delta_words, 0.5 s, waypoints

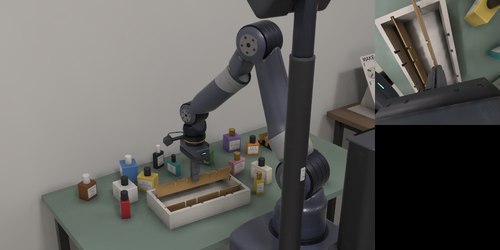R 8 808 1463, -1 100 0, -48 0 88, 2. Base. Camera 899, -1 39 92, 100 2 0

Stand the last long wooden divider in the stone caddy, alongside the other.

R down 13 tipnear 1 close 2 B500500500
